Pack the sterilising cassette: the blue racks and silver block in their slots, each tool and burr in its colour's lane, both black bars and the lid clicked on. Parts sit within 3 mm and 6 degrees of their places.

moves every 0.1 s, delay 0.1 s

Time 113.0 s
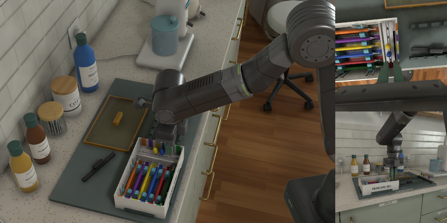C545 R505737448501600501526499597010e574622423

R501502500501499500500
R501502499502500499500
R502504499503500499500
R501506499504500499500
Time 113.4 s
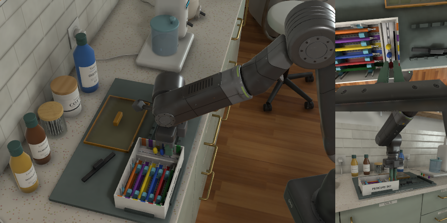C545 R505739448502600504526496597010e573622423

R501506499504500499500
R501505499503500499500
R501502500502500500500
hold
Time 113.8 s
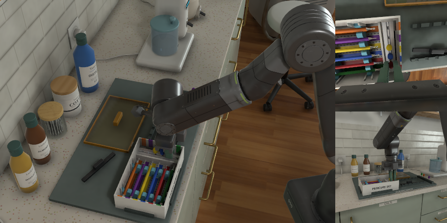C545 R505741448503600508525491596010e571623422

hold
R501500500500500500510
R501500500500500500505
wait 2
R501499500
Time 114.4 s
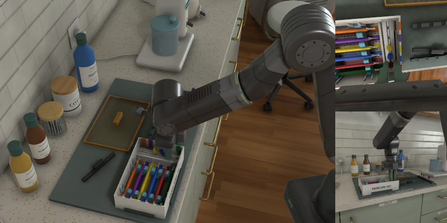C545 R505741448503600508525491596018e571623422

R501490500
R501480499
R501473501
R502472506500500500509
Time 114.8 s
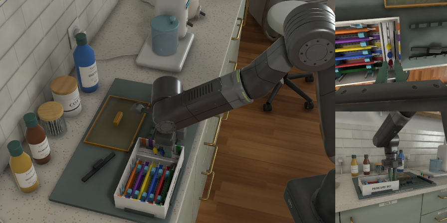C545 R505736448503600508525491596015e575621421

R506480519
R510491533499500500500
R513498544498500501500
R515500549498500501500
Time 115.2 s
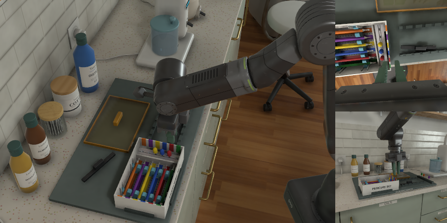C545 R507729456503600508525492596024e578620424

R515501551498500501500
R515501550
R515501550499500500500
R515501550499500500500
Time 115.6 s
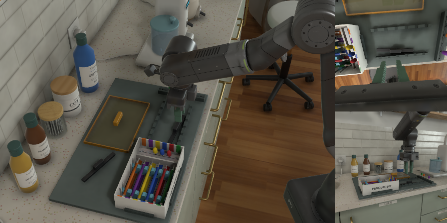C545 R514729480502600504525496597024e578621436

R515502551498500501500
R515503550
R515507549499501501500
R514509546
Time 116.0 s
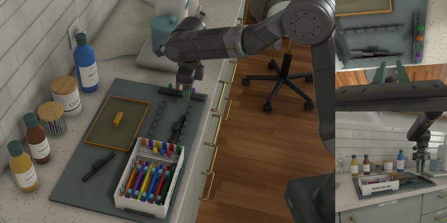C545 R520731502501600501526499597024e577625448

R511508537499500500500
R508506526
R505504513
hold
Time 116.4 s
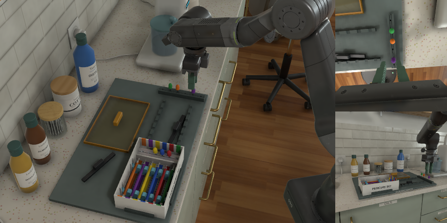C545 R524735516501600499526501597024e575628456

hold
hold
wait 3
R500499498
hold
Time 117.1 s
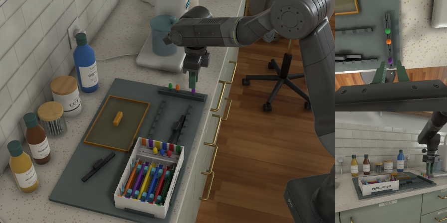C545 R524735516501600500526500597024e575628456

R501499499
hold
hold
R502506498
R502512497501500501500
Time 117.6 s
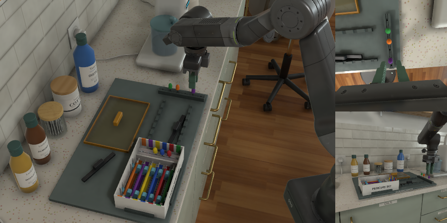C545 R524735516500600500526500597024e575629456

R502514497
R502512498
R501509499
R501505500
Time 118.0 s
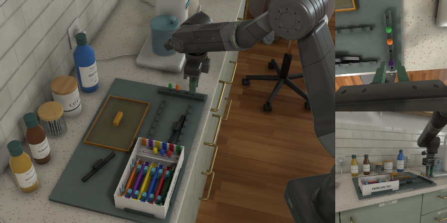C545 R525741516500600501526500597024e574630457

hold
hold
R501499499500500500476
hold
hold
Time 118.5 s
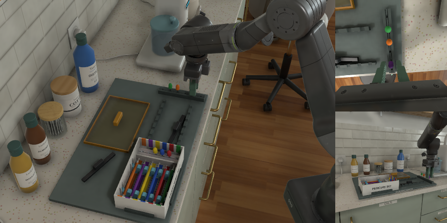C545 R525742516500600500526500597024e574630457

hold
hold
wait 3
R500494499
R500487498
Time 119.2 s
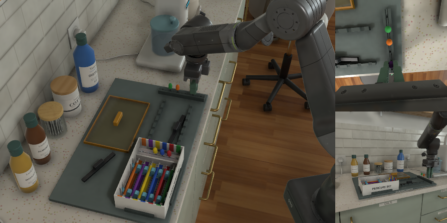C545 R525742516500600500526500597010e574630457

R499482495
R496478490
R491471481
R486466473
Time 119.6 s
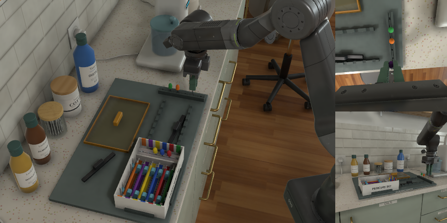C545 R523733513500600501526500597010e577626452

R482468465
R479476459
R477486455
R476494454
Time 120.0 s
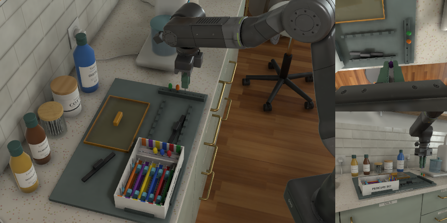C545 R516722500500600501526499597010e578623444

R475499453
R475501452
R476502452
R476504453
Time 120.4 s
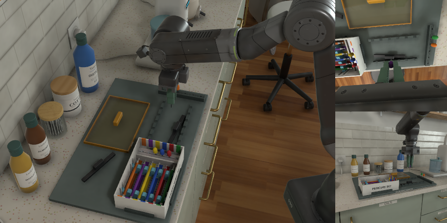C545 R504722478500600501526499597010e575622434

R476506454
R477508456
R482508464
R488507475
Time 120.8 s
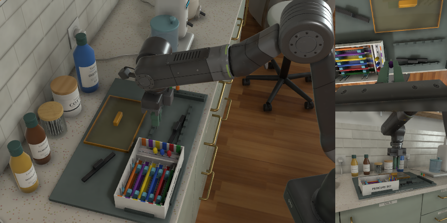C545 R494725459500600501526499597010e570624427

R495503487
R499500495
hold
hold
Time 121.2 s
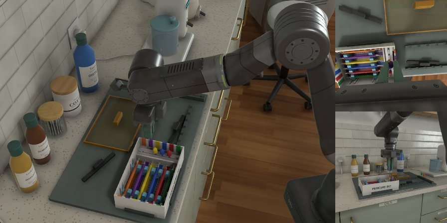C545 R491726454500600501526499597010e569625426

hold
hold
R502499501
hold
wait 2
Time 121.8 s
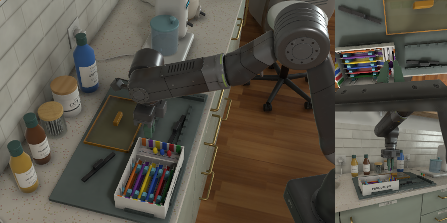C545 R491726454500600500526500597010e569625426

R500508496500500499500
R500517493499500499500
R500522494
R501520497
R501514499
